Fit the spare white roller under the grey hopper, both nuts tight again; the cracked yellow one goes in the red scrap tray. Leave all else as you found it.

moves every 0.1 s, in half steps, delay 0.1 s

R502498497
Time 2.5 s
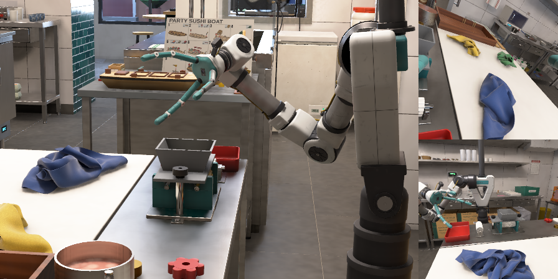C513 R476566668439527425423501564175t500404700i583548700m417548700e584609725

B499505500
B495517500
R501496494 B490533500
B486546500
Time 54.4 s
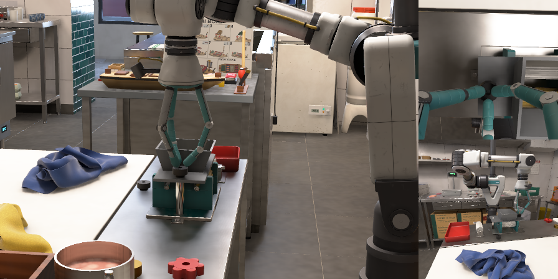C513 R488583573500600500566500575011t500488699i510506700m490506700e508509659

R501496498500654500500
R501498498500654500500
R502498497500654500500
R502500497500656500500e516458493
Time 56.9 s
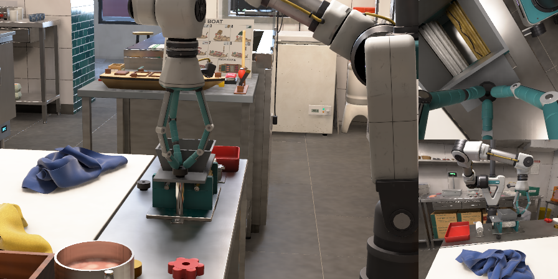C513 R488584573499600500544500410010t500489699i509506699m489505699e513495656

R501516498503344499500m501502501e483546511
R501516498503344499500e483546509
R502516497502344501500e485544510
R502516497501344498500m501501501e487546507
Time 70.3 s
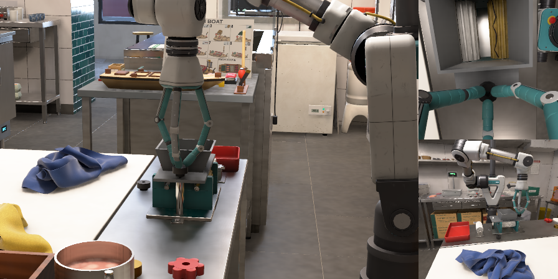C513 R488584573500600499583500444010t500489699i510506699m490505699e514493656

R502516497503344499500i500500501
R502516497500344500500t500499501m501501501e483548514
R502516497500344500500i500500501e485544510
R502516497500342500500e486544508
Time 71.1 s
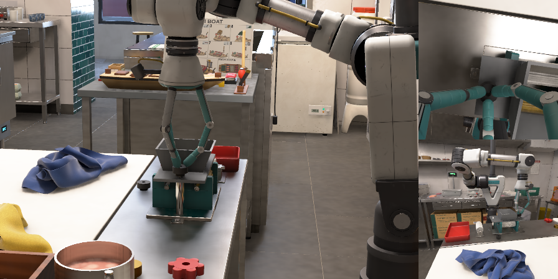C513 R488584573499600500537500593010t500489700i510506700m490506699e509506659

R501518498501344498500
R502518497500344500500
R501518498500344500500i501499501
R501518498501344498500t500497501
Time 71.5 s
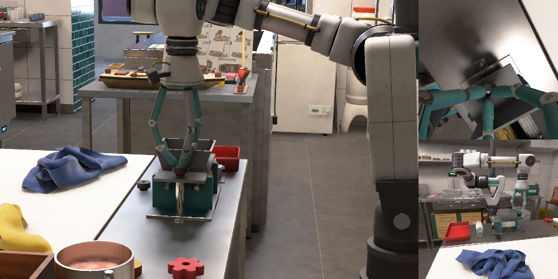C513 R488584573499600500451500587010t500490700i509507700m490506700e507511659

R501518498501344498500i501498501e493536505
R502518497501344498500i501498501e494532503
R502518497501344498500i502498501e495528504
R502518497501342498500t500497501
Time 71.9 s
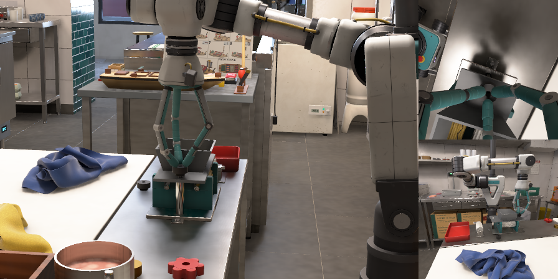C513 R487584573500600500401500517010t500489700i509506700m490505700e506516659

R502518497502342501500
R502518497500352500500m502502501
R503518499500394500500
R503516499501442498500
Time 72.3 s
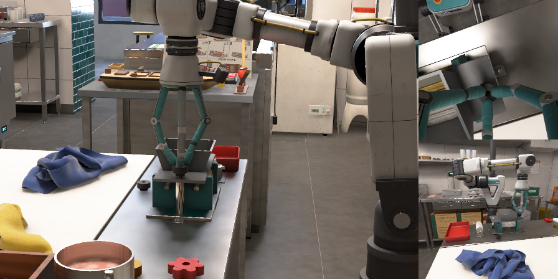C513 R487584573499600499424499436010t500489700i509506700m490505700e506519659

R503506499m502503501
R502494497503502499500i503499501
R504492497501546498500
R504492497500594500500
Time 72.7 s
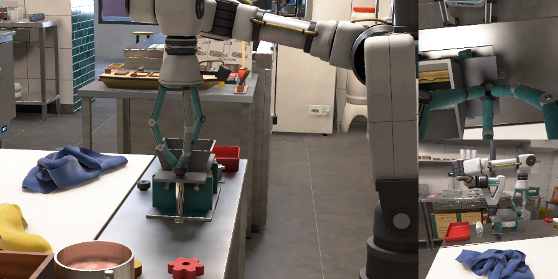C513 R487583573500600500433500426011t500487700i511505700m491506700e506520659

R503494499500632500500t500501499i499501499m500499499e506478506
R503496499500646500500t500502499i498501499m499498499
R501498498500652500500
R501498498500652500500
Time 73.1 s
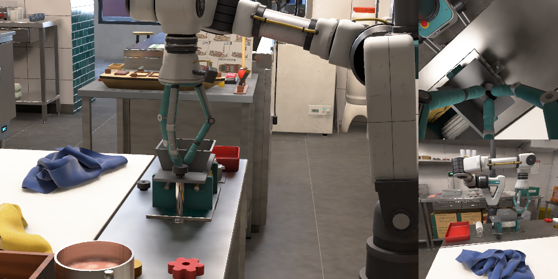C513 R488583573500600500401500489010t500488700i510505700m491506700e506517659

R501498498500652500500
R501498498500652500500e508472502
R502500497500652500500
R502500497500652500500
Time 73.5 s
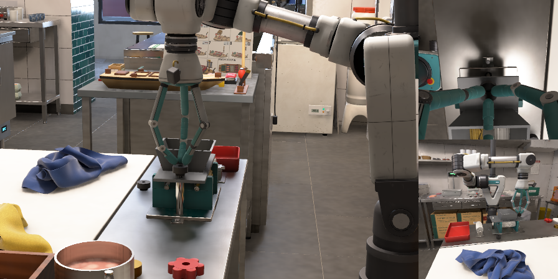C513 R487582573500600500428500569010t500488700i510506700m491506700e507513660

R502500497500652500500
R501500498500652500500
R501498498500652500500e512466500
R503498499500652500500
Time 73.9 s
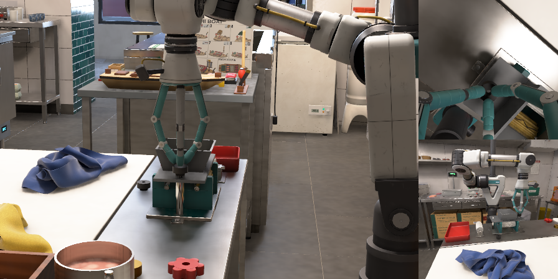C513 R488583573500600500508500600010t500488700i510506700m491506700e508508659

R501498498500652500500
R502498497500652500500
R501500498502652501500
R502498497500652500500
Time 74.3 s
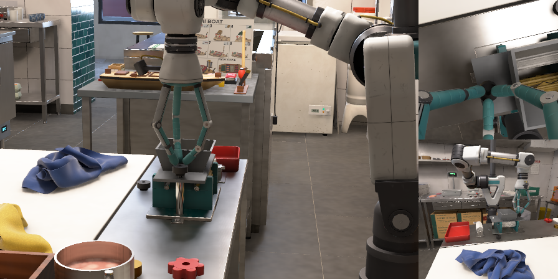C513 R488583573500600500582500558010t500488700i510506700m491506700e511502659

R501500498500652500500e515462490
R501498498500644500500
R501498498500604500500
R502498497500556500500
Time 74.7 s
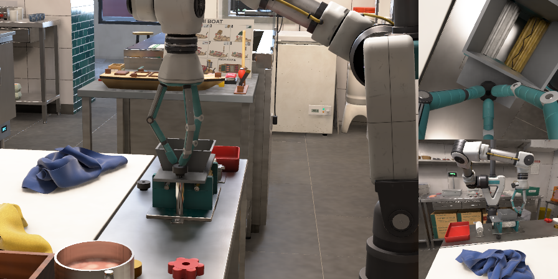C513 R488583573500600500597500476010t500488700i510506700m491506700e513495657

R502498497500520500500
hold
hold
hold
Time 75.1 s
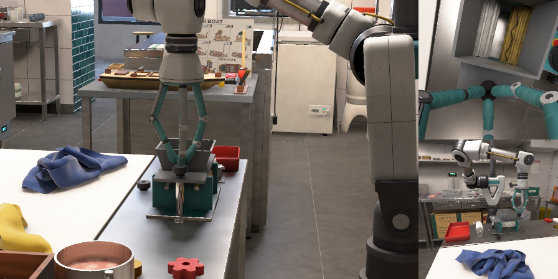C513 R488582573500600500592500461010t500488700i510506700m491506700e514493657

R501510498
R501518498
R501522498
R501518498500492500500
R501518498500450500500m499500500
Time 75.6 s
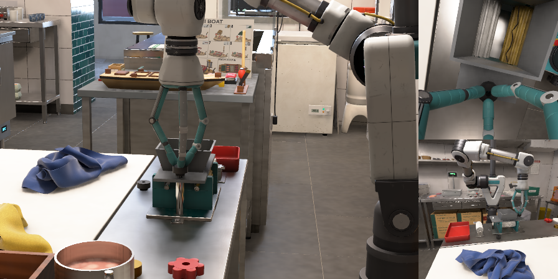C513 R488584573500600500592500461010t500488699i510506699m491506699e514494657

R501518498501404498500
R501516498501368498500
R502516497503352499500m500501501e482546508
R502516497502348501500e483546509
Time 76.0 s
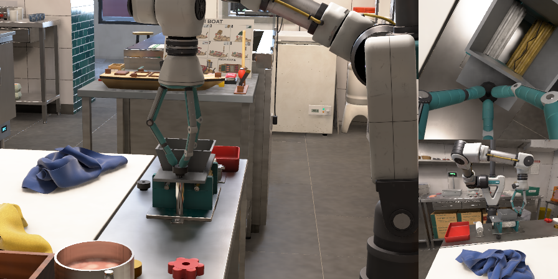C513 R488584573500600500600500502010t500489699i509506699m490505699e512498658

R502516497500346500500t500500501e485544510
R502516497501346498500i501499502e484544512
R501516498501346498500m499500502e486544508
R504518497503346499500e487544507
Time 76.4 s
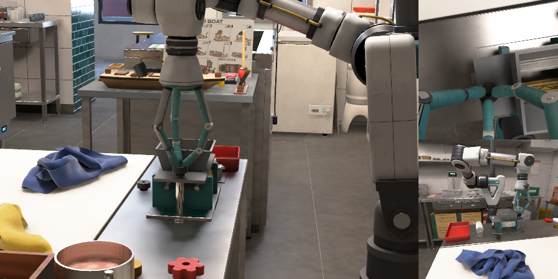C513 R487584573499600499563501578010t500489699i509507699m490506699e510504659

R503518499503346499500t500499501e489540508
R502518497500346500500
R501518498501346498500
R501518498501346498500
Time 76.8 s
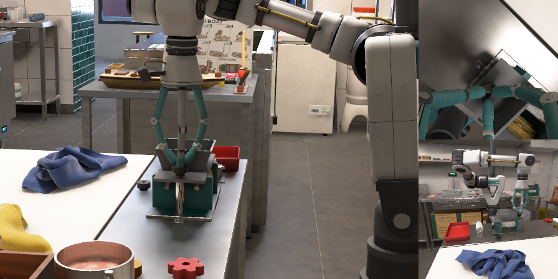C513 R488583573499600500480500598010t500489699i509506699m490506699e508509659

R501518498503346499500i502498501
R503518499502346501500e493534505
R503518499500346500500m500502502e494530506
R503518499500346500500i503498501
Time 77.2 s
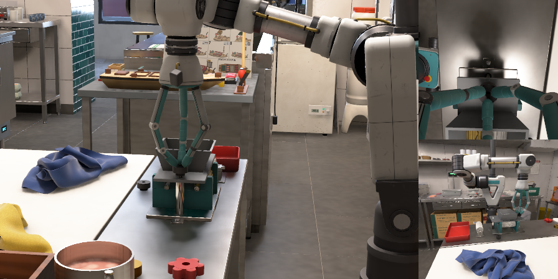C513 R488583573500600500412500547010t500489700i508506699m490505699e507514659

R500518500501354498500i504498501
R500520500503394499500m501502501
Ri504498501
Rt500499501m500503501
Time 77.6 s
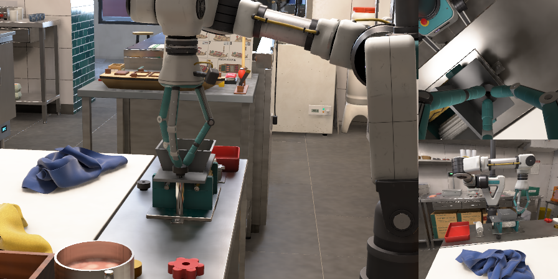C513 R488583573500600500405500468009t500489700i509505699m490505699e506517659

R501518498500494500500
hold
hold
R501506498i504499501m501503501
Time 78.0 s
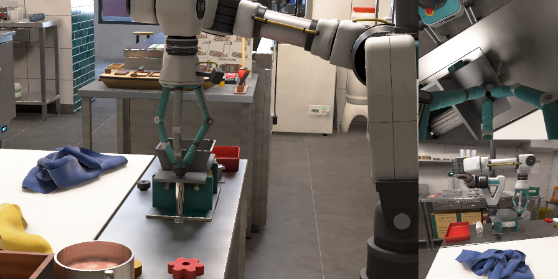C513 R488583573500600500408500460009t500489700i509505699m490505699e506518659

R501494498m501504501
R501492498i504499501
R501492498t500496500i505501501m498504501
Rt500492500i505505500m493503500
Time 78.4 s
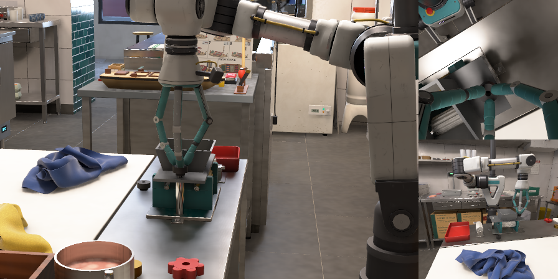C513 R487583573500600500408500460012t500488700i513504700m491508700e506517659

Rt500488499i508508499m488504499
Rt500490499i507507499m489503499
hold
Rt500498500
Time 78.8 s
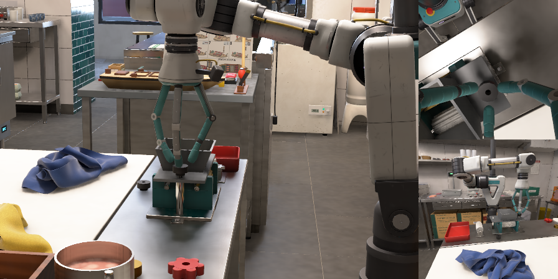C513 R488582573500600500408500460034t500476699i520511700m480512700e506517660

hold
R501508498
R501516498
R501522498
R502522497
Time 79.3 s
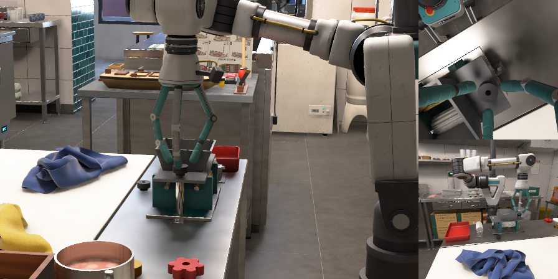C513 R487584573500600500408500460039t500474699i522513700m477513700e506518660

R504516497
hold
hold
Rt500503500i497499500m503499500
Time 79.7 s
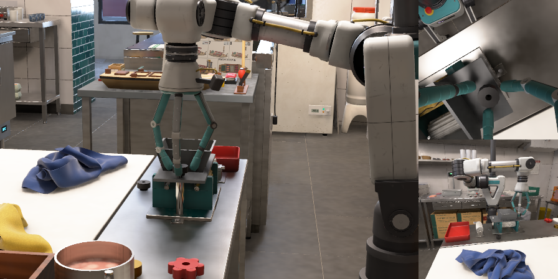C513 R488587573500600500409500460039t500474699i522513700m477513700e506519660

Rt500508500i492496500m507496500
Rt500502499i497498499m503498499
Rt500507498i490494497m510494497
Rt500504500i500499500m501500500
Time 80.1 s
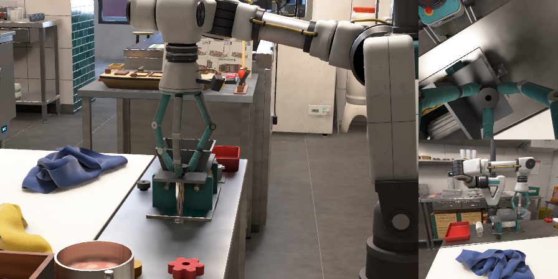C513 R488587573500600500409500460029t500480699i517510700m482510700e506519660

Rt500498501i501501501m499501501
Rt500503499i493496498m507496498
Rt500509496i484491494m515490494
R501498498t500515495i480488492m520488492
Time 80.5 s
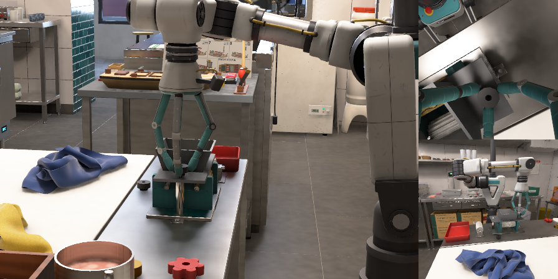C513 R488587573500600500408500460028t500480699i517510699m483510699e506519660

R501490498
R501482498t500513496
R502472497m519490493
R502468497
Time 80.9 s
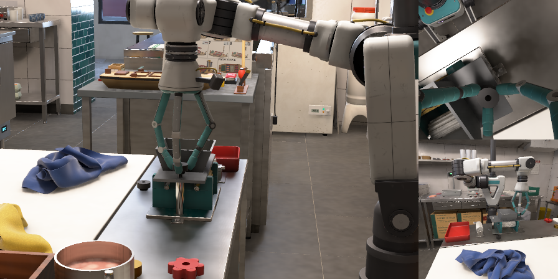C513 R488586573500600500408500460024t500482698i516509699m484509699e506519660

R502466497
R501468498
R501478498
hold
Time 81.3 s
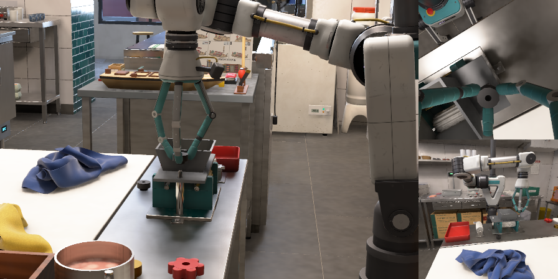C513 R488581573500600500408500460024t500482698i516509699m484509699e506516660

hold
hold
R501484498500508500500
R497470498500518500500
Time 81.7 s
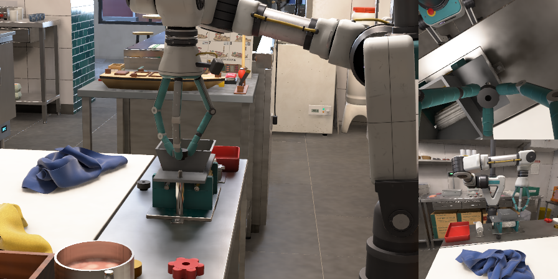C513 R488579573500600500408500460024t500482698i516509699m484509699e506516660

R478450502500540500500
R456442505500558500500
R424452513500572500500
R402476516500580500500e501480482
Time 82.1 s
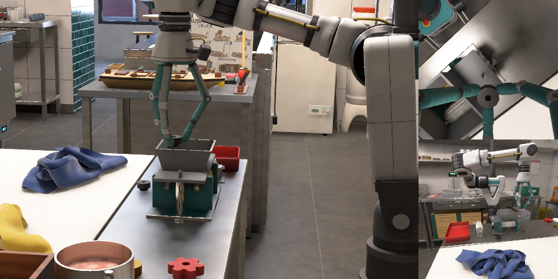C513 R483572574500600500402500482024t500482698i516509699m484509699e507512659

R398518519502588501500
R406558517502594501500m520491492
R431594512502596501500
R455614507499592502500
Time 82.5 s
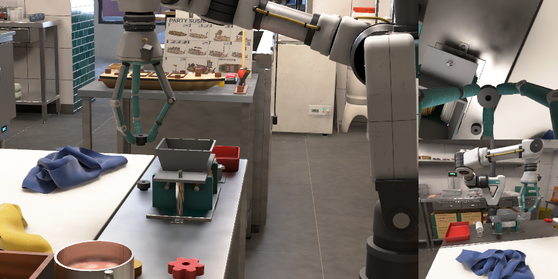C513 R467575577501600500406500533024t500482698i516509699m484509698e507511656

R476624503501584503500
R490624501501576503500
R498612499501558503500i480490492m518490493
R501596498499538502500
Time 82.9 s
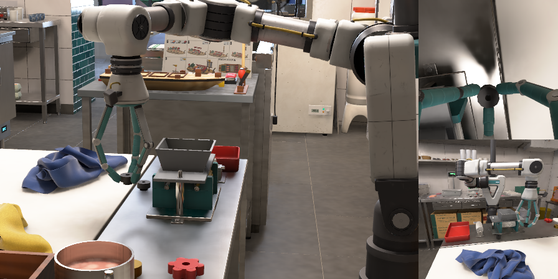C513 R462596578500600501432500573024t500482698i516509699m485510698e505520655

R501570498
R502548497t500509497i485492494m514493495
R501524498t500503499i495497498m505498498
Rt500499500i501500500m500501500
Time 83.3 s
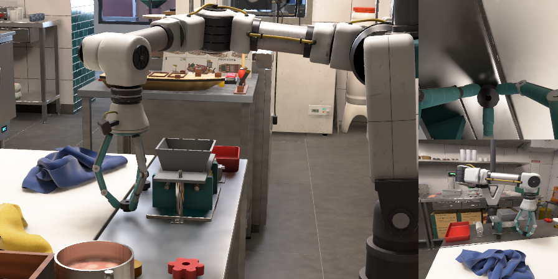C513 R461608578500600500441500581024t500481698i516509699m484509698e504527656

Rt500499500i501501500m499501500
Rt500498500i501501500m499501500
Rt500498500i502501500m498501500
Rt500497500i503501500m498501500
Ri503502500m497501500
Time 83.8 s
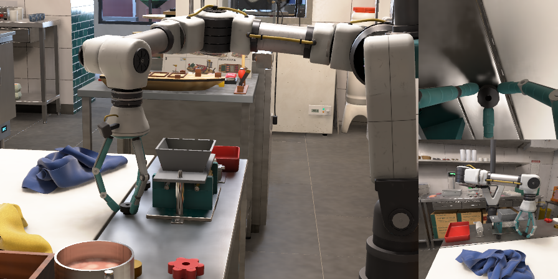C513 R462609578500600500441500581031t500478698i519511699m482511699e504528656

Rt500497500i503502500m497501500
Rt500498501
Rt500498501
Rm499501501
hold
Rt500499500
hold
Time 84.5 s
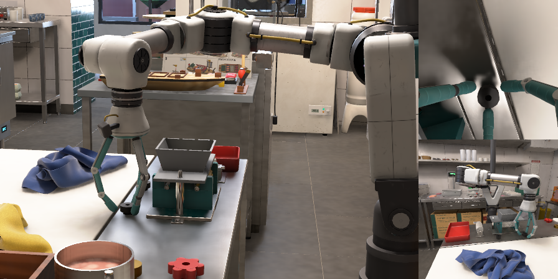C513 R462609578500600500441500581040t500474699i522513699m477513700e504528656

hold
R502482497
R502462497t500497501i503502501m497502500
R504432497500494504500t500491501i508505501m492504500
R505414498497488510500t500486500i513507500m488507500
R508404502493478521500t500484500i515508500m486508500
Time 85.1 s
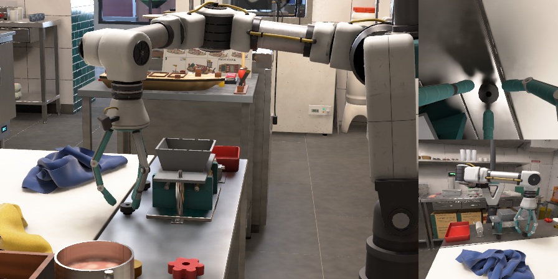C513 R462604578499600500441500580047t500470700i526515700m474515700e504525656

R511404504490472531500t500484500i515509500m485509500e526442556
R518410505490468538500t500484500i515509500m485509500
R523418508491468541500t500483500i515509500m485509500
R529426509494468540500t500483500i515509500m485509500
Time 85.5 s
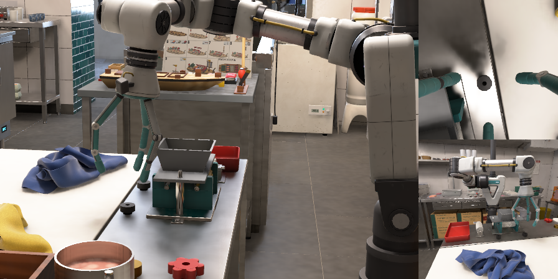C513 R462588578484599494430494571091t500448700i545526700m456526700e508516665

R533432514496468537500t500485500i513508500m486508500
R539440517501468528500
R542448519506470517500
R548458524511470504500
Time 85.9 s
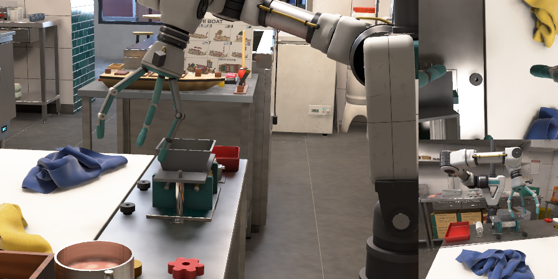C513 R466576580465593486421479558131t500428700i562536700m438536700e515509676

R553468527516470493500
R560478531520468481500
R566490534524468470500
R562496532525470459500
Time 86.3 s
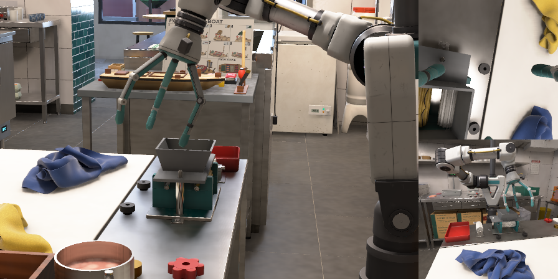C513 R474570585468594487412476541132t500427700i562537700m437537700e518506681

R555502528524472456500
R552512526520472461500
R550524525514472471500
R539544520510476483500
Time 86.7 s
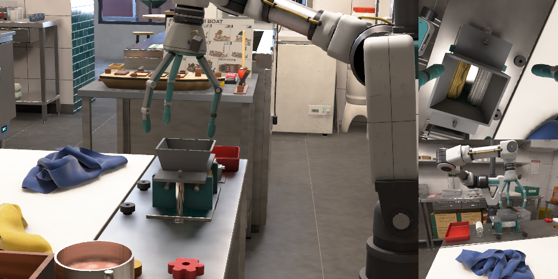C513 R485571592491600496403492523133t500427700i562537700m437537700e517507679

R524562511505482491500e496530511
R510566503e493534508
R503556499501496498500t500501500i499499500m501499500e494528503
R503534499t500507500i494496500m506496500
